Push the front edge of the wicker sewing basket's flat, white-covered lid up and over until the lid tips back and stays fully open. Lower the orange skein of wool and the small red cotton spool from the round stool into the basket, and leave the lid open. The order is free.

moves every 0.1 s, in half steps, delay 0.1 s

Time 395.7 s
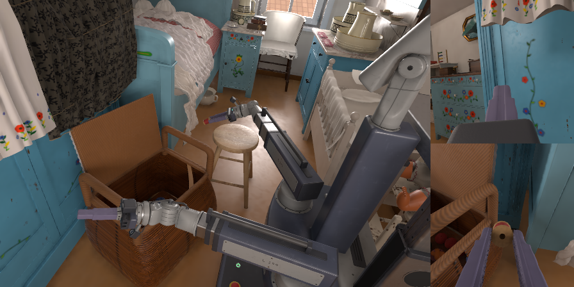C536 R510695570409541505506503600028e572669542 L423652370409473469468500595000e504669380

R408472399502474513500
R409482397503474508500
R410496396504474501500
R413512393505474494500
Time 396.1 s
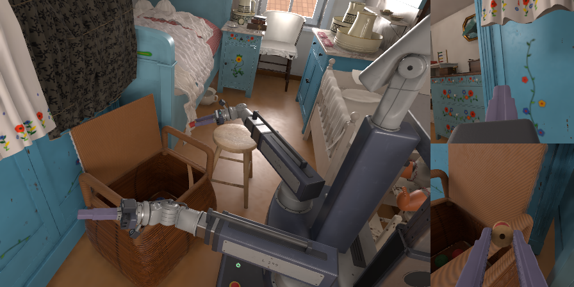C536 R491689550406533490489501599028e559669533 L423652370409473469468500595000e504669380

R419532395506474484500
R426548399508474475500
R432566404512476468500
R440578411516476461500
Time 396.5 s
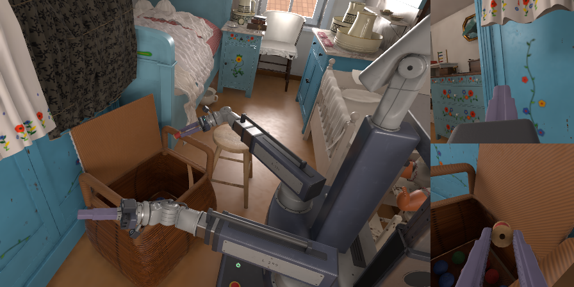C536 R474695529412541475472498596028e542669523 L423652370409473469468500595000e504669380

R450586423519478456500
R460586436522480453500
R468582451523484451500
R473576461525486450500
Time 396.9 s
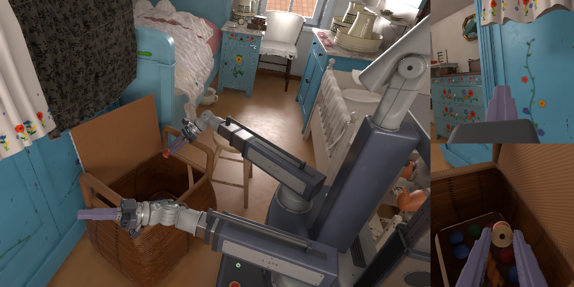C536 R464711513432567470457497590028e524669514 L423652369409473469468500595000e504669380

R478568473525488450500
R480558480526490451500
R481546489524494454500
R484532491523496459500
